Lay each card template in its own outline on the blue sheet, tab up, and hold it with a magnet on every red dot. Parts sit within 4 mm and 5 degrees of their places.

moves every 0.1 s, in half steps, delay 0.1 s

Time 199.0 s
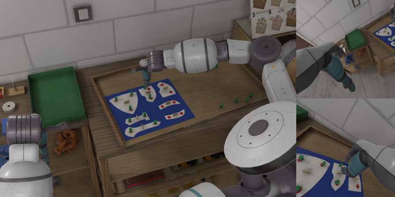C546 R502784550500600500481500598011t521536653i523581655m508554594e620706507 L412728411501600500545500411119t521514652i530370654m506370654e433745300

Rt500462501i507540500m498546556
Rt501463497i507531497m501573545
Rt501476495i507521495
hold
Ri503505499m501510499
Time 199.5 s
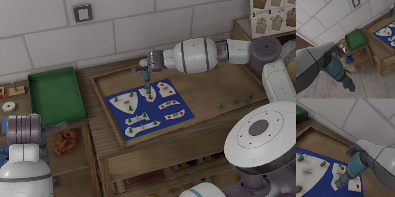C546 R502784550500600500481500598117t522489653i532627654m508624655e620706507 L412728411501600500545500411119t521514652i530370654m506370654e433745300

hold
R500500503502492501500t500507501i500493501m501497500
R499504504504470501500t500511502i500489501m500493500e528506506
R498506509506450502500t500513501i500488500m500490500
R500504510503436502500t500511500i500490500m500489500e556520512
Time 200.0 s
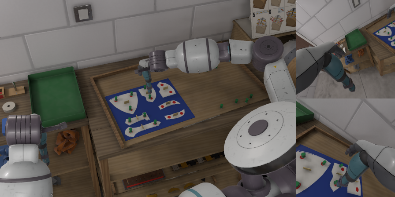C546 R502784550500600502468498595107t522495653i533621655m509624654e622707507 L412728411501600500545500411119t521514652i530370654m506370654e433745300

R502504511500432503500t500511500i500490500m500489500e556526512
R499504512499430502500t500511500i500490500m500489500e549534512
R497506510499430502500t500511500i500489500m500489500e538544513
R497506510499434502500t500511500i500489500m500489500e526546512
R500506510499438502500t500511500i500489500m500489500
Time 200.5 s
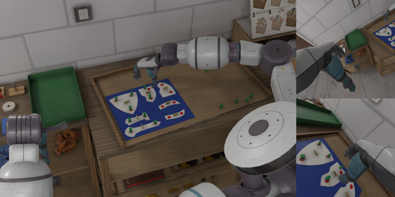C546 R502785553498600502419497559073t522512653i533604654m509606654e634714510 L412728411501600500545500411119t521514652i530370654m506370654e433745300

R500512507499450502500t500510500i500489500m500489500
R498512506499464502500t500509500i500489500m500489500
R499510504499480502500t500509500i500489500m500489500
Rt500509500i500489500m500489500
Rt500509500i500495500m500489500
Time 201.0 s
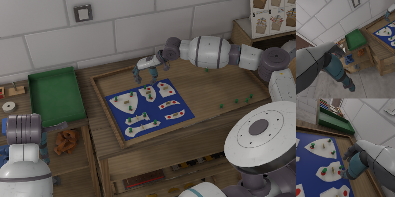C546 R502788555497600501404497529041t522527653i533586655m509589655e636725513 L412728411501600500545500411119t521514652i530370654m506370654e433745300

Rt500509500i500495500m500495500
Rt500503500i500497500m500496500
Rt500503500i500497500m500498500
Rt500502499m500497499
Rt500501500m500499500
Rt500501500i500499500m500499500
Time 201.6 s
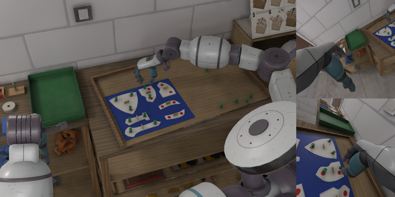C546 R502788555497600501404497529022t522536653i533579655m509579654e636726513 L412728411501600500545500411119t521514652i530370654m506370654e433745300

Rt500503499i500498499m500498499
Rt500501500i500499500m501500500
Ri500501500m500501500
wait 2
R498512499t500502500i500497500m500497500
R498524499t500504500i500496500m500496500
R498532499t500504500i500496500m500496500
R500530500t499504500i500496500m500496500e496508502
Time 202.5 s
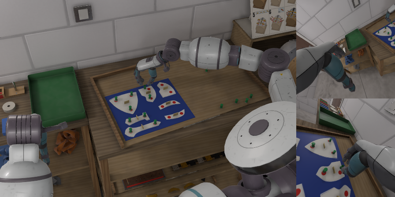C546 R502790554497600501404497529018t522539653i534577654m509577654e636727513 L413728411501600500545500411119t521514652i530370654m506370654e433745300

R500520500t499504500i500496500m500496500
R500510500t500504500i500496500m500496500
Rt500504500i500495500m500496500
Rt500499500i500495500m500496500
Ri500501500m500496500
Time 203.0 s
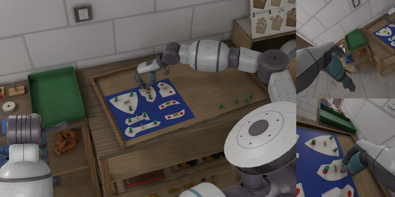C546 R502795554497600501404497529007t521544653i534571655m509571654e636728513 L413728411501600500545500411119t521514652i530370654m506370654e433745300

R500502500i500501499m500495500
Rt500502500i500498500m500501500
Rt500503500i500496500m500501500
hold
Rt500502499
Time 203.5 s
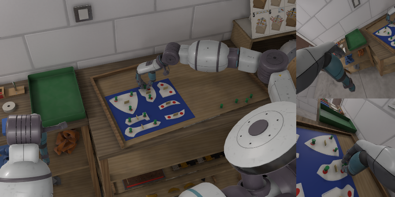C546 R502795554497600501404497529006t521543654i534570655m509568654e636729513 L412728411501600500545500411119t521514652i530370654m506370654e433745300

Ri499498499m500499499
R503500500
R508500499
R511498498
R511498498
R511500498
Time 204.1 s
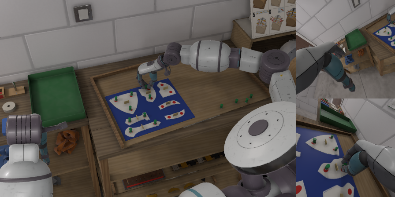C546 R503795554497600501404497529005t521543653i534569655m509568654e637728513 L413728411501600500545500411119t521514652i530370654m506370654e433745300

R510502500
R510500500
R511500498
R511500498
R510500500
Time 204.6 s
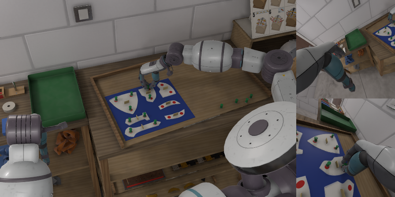C546 R506795554497600501404497529005t521543653i534569655m509568654e640729513 L412728411501600500545500411119t521514652i530370654m506370654e433745300

R506500499
hold
hold
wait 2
Rt500501500i500499500
Rt501500500i500499500
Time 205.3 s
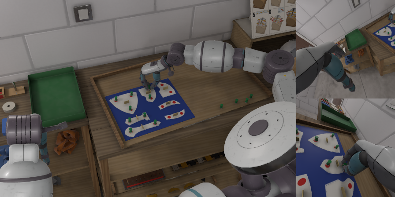C546 R507795554497600501404497529005t521543653i534569655m509568654e641729513 L412728411501600500545500411119t521514652i530370654m506370654e433745300

Rt500499500i500501500m500501500
hold
hold
Rt500501500i500499500
Ri500499500
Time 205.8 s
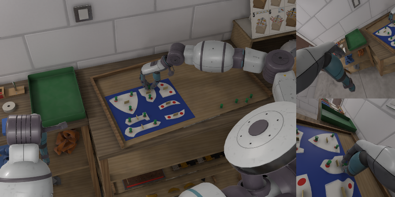C546 R507795554497600501404497529007t521542653i534570655m509569654e641729513 L412728411501600500545500411119t521514652i530370654m506370654e433745300

Rt500495500i498507500
Rt499492500
Ri498507500
Rt500498500i497507500
Ri497507500
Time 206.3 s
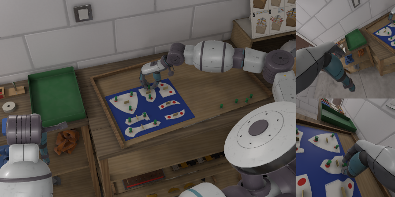C546 R507795554497600501404497529017t520536653i532577655m509569654e641729513 L412728411501600500545500411119t521514652i530370654m506370654e433745300

Ri498507499
Rt500501500i500507500
Ri501508500
Ri500508500
Ri500505500
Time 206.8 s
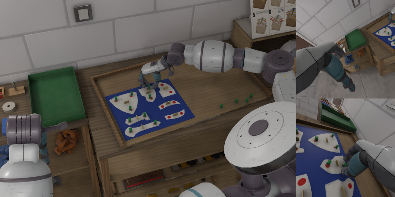C546 R507795554497600501404497529021t521537653i530588655m509569654e641729513 L412728411501600500545500411119t521514652i530370654m506370654e433745300

hold
hold
R500498500
R500496500
R500490500
R500484500
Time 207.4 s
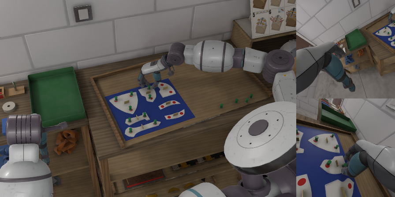C546 R507795554497600501404497529024t520537653i530593655m509569654e641728513 L412728411501600500545500411119t521514652i530370654m506370654e433745300

R500472500e498486499
R500466500e500478497
R500474500
hold
hold
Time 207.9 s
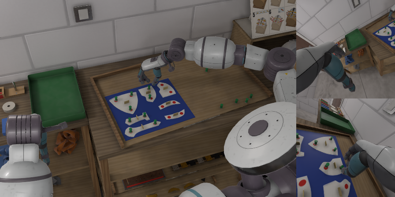C546 R507788554497600501404497529024t520537653i530593655m509569654e642725513 L412728411501600500545500411119t521514652i530370654m506370654e433745300

hold
hold
R500494500t501500500i504499500m500510501
R500490500i504496500
R500492500i503492500
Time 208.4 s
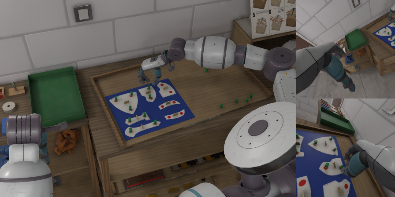C546 R507788554497600501404497529026t521537653i532592655m509574654e642725513 L412728411501600500545500411119t521514652i530370654m506370654e433745300

Ri501490500m500503500
R500500500t500501500i500500499
Rt500505499i500501499m500498499
Rt500499500i500498500m500501500
Rt500499500i500497501m500501500
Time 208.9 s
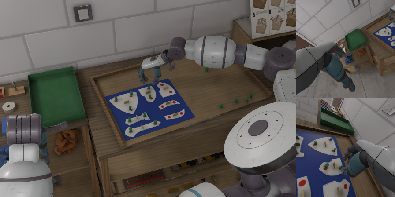C546 R507787554497600501404497529023t521539653i534586654m509578654e642725513 L412728411501600500545500411119t521514652i530370654m506370654e433745300

Ri500497500
Ri500496500
R500500497500496500500t500502500i500499500m500498500
R500500483500484500500t501506499i499498500m500497499
R501500468500470500500t500499500i500498500m500500501
R503502457500454500500m500501500
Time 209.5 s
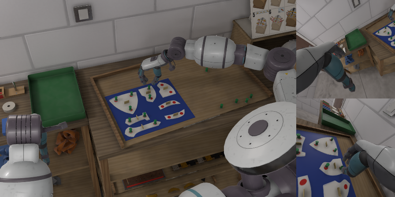C546 R507787552497600501403497525020t521539653i534581655m509578654e642726513 L412728411501600500545500411119t521514652i530370654m506370654e433745300

R503502452500442500500e491540506
R503504452498438499500m500501500e482538504
R502504454498442499500e475534503
R501510463498460499500e480528503
R500512477498480499500e489516502
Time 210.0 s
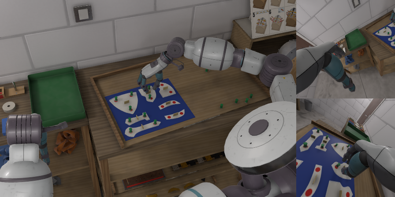C546 R508788541497600500403497477022t521537653i534579655m509579654e640735514 L413728411501600500545500411119t521514652i530370654m506370654e433745300

R501508488e494506501
R501502496
hold
hold
hold
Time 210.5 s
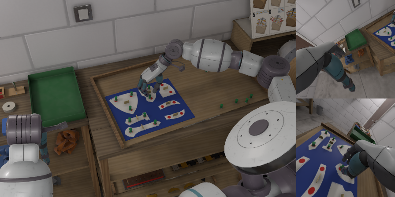C546 R508789537497600499405497469022t521537653i534579655m509579655e639737514 L413728411501600500545500411119t521514652i530370654m506370654e433745300

R499510502t500501500i500498500m500498500
R500520500t500504500i500495500m500495500
R500526500m500495500
R500522500t500504500i500495500m500495500
R500516500t500504500i500495500m500495500
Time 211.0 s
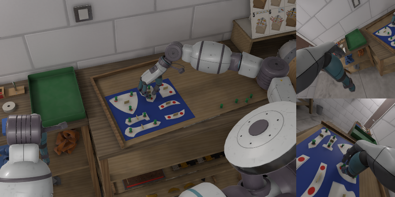C546 R508793537497600499405497469014t521540653i534575655m509575655e639739514 L412728411501600500545500411119t521514652i530370654m506370654e433745300

R500510500t500504500i500495500m500495500
Rt500504500i500495500m500495500
Rt500504500i500499500m500494500
Rt500501500i499498500m500499500
Ri499498499m500500499
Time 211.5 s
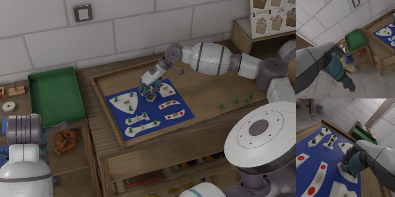C546 R508795537497600499405497469004t521544653i534570655m509568655e639740514 L412728411501600500545500411119t521514652i530370654m506370654e433745300

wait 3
R503500500
R506500499
R508498499
R508498499
Re506492499
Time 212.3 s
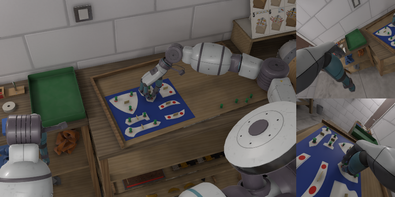C546 R509795537497600499405497469005t521544653i534570655m509569654e640740514 L412728411501600500545500411119t521514652i530370654m506370654e433745300

hold
R500500500
Ri500499500
hold
hold
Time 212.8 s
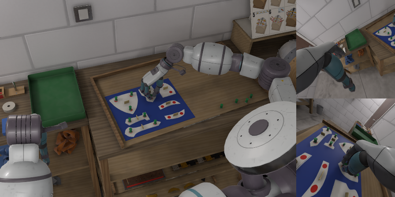C546 R509795537497600499405497469005t521544653i534569655m509569654e640739514 L412728411501600500545500411119t521514652i530370654m506370654e433745300

hold
Rt499500500i500500499
Rt500499500i500501500m500501500
hold
hold
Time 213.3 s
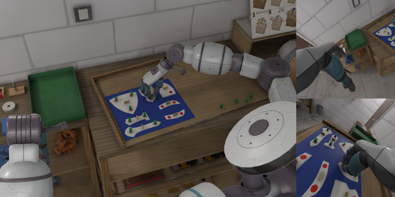C546 R509795537497600499405497469006t521543653i534570654m509569654e640739514 L412728411501600500545500411119t521514652i530370654m506370654e433745300

Rt499493500i501506500
Rm500499500
Ri499507500
Rt500498500i498507500
Ri497507500
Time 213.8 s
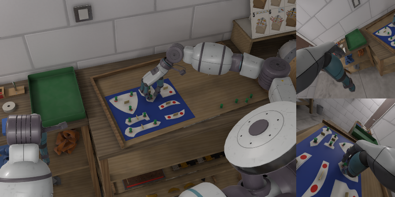C546 R509795537497600499405497469016t520537653i534576655m509569654e640739514 L412728411501600500545500411119t521514652i530370654m506370654e433745300

Rt501500500i497507500
Ri498508500
Rt500501500i499508500
Ri499507500
Ri499505500
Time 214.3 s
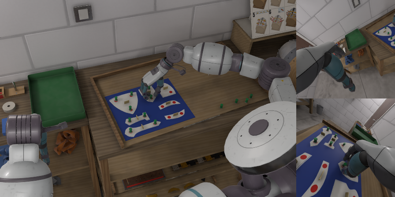C546 R509795537497600499405497469022t521536653i531588655m509569654e640739514 L412728411501600500545500411119t521514652i530370654m506370654e433745300

hold
hold
hold
R500498500
R500490500
R500482500
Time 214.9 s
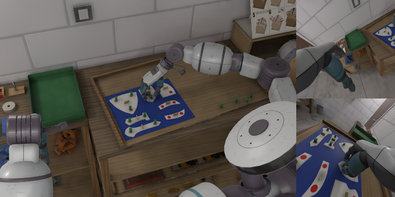C546 R509795537497600499405497469024t520537653i530593655m509569654e640739514 L412728411501600500545500411119t521514652i530370654m506370654e433745300

R500472500
R500468500
R500476500
R498490499
hold
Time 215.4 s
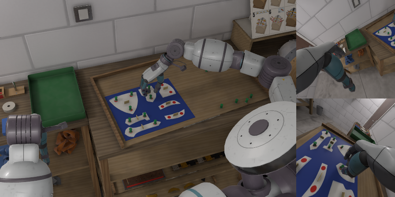C546 R509789537497600499405497469024t520537653i530593655m509569654e640737514 L412728411501600500545500411119t521514652i530370654m506370654e433745300

hold
R502494501t501500500i503487500m500510500
R502490501
R500490500i503489500
Rm500503500
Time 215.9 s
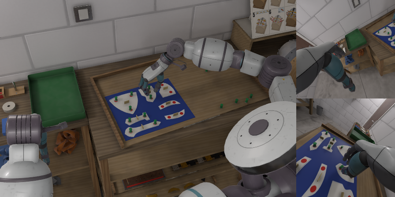C546 R509787537497600499405497469022t521537653i533582655m509578654e640737514 L413728411501600500545500411119t521514652i530370654m506370654e433745300

hold
hold
hold
R517492498e518490499
R535486494500504500500e542486497
R566486490500514500500e578484494
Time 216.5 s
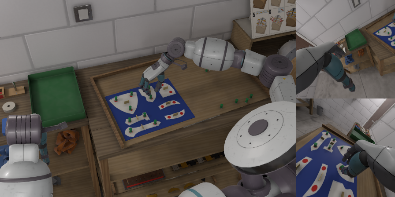C546 R511786537498600499405497469022t521537653i534580655m509579654e641736514 L412728411501600500545500411119t521514652i530370654m506370654e433745300

R588492486499526502500e611482486
R603496483499538502500e627476478
R605500481500546500500e629470469
R603500480500550500500
R603500480500550500500
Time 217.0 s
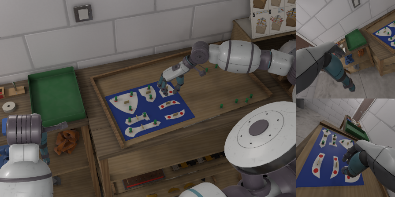C546 R535785533497600501400497499022t521537653i534580655m509579654e668730509 L413728411501600500545500411119t521514652i530370654m506370654e433745300

R605500481500550500500
R605500481498550499500e606486450
R603498483497548500500
R603498483498548499500
R603500483500550500500
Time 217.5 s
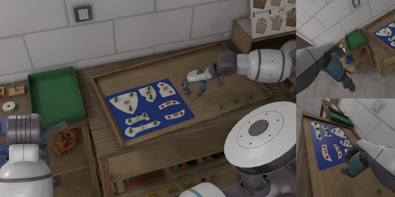C546 R562785528496600502410496543022t521537653i534580655m509579654e698726497 L412728411501600500545500411119t521514652i530370654m506370654e433745300

R603500483501550498500
R603502483500548497500e576512442
R600504483498544499500e569516442
R586512485498530499500e558520446
R568522489500516497500
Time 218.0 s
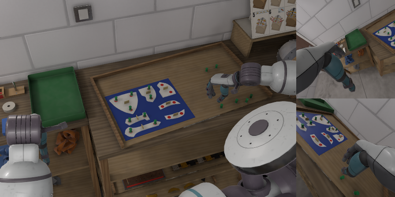C546 R589785523497600503435496576022t521537653i534580655m509579654e719731481 L412728411501600500545500411119t521514652i530370654m506370654e433745300

R539528495500506497500
R516524499
R503516500
hold
hold
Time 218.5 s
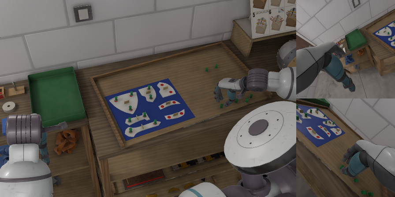C546 R596790522498600503438496579022t521537653i534580655m509579654e726735475 L412728411501600500545500411119t521514652i530370654m506370654e433745300

hold
R498508499t500504500i500495500m500497500
R497516500t500505500i500494500m500495500
R497522500t500505500i500493500m500495500
R500520500t500505500i500493500m500495500
R501514498t500505500i500493500m500495500
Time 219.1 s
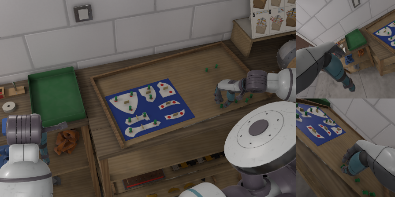C546 R596793522498600503438497579012t521542653i534574655m509575654e726735475 L412728411501600500545500411119t521514652i530370654m506370654e433745300

R500508500t500505500i500493499m500495500
Rt500501500i500497499m500495500
Rt500501499i500497499m500499500
R502502501t500503499
hold
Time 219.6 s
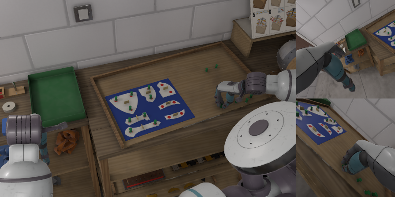C546 R596795522498600503438497579004t521544654i534567655m509569655e726736475 L412728411501600500545500411119t521514652i530370654m506370654e433745300

Rm500500499
R500502500t501503499
hold
hold
R500482500
